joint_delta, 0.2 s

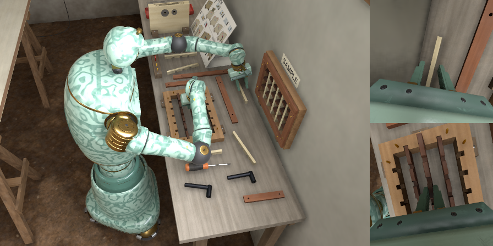R joints 76 14 -70 109 -143 106 -36, 411 61 56, 0 38 -93, 100 0 -1, 11. L joints 94 19 -81 49 -122 86 -86, 706 155 50, 24 -20 -95, -97 -1 -24, 33. Torso joints 258. Base. Camera 178 -981 1196, 12 63 -76, 98 -18 1

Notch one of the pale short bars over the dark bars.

R507494488492496506500489 L494499500501499494503500
